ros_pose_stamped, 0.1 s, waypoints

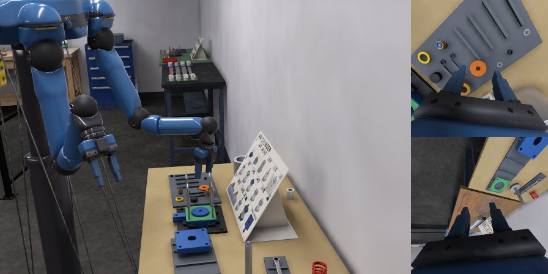R 382 -466 334, 40 -33 -86, 64 77 0, 43. L 505 185 82, -16 6 -99, 49 87 -3, 58. Base. Camera 904 -1526 843, -21 92 -32, 98 21 -3
right_pose: {position: {x: 0.3815, y: -0.4664, z: 0.3341}, orientation: {x: 0.329, y: 0.906, z: -0.091, w: 0.252}}
right_gripper: {position: 0.0433}
left_pose: {position: {x: 0.5050, y: 0.1849, z: 0.0817}, orientation: {x: -0.256, y: -0.963, z: -0.009, w: 0.083}}
left_gripper: {position: 0.0583}
base: {forward: 0.0000, left: 0.0000, turn_left: 0.000}

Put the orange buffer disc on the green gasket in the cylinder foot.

right_pose: {position: {x: 0.3823, y: -0.4708, z: 0.3319}, orientation: {x: 0.329, y: 0.906, z: -0.089, w: 0.251}}
left_pose: {position: {x: 0.5058, y: 0.1824, z: 0.0819}, orientation: {x: -0.255, y: -0.963, z: -0.013, w: 0.085}}
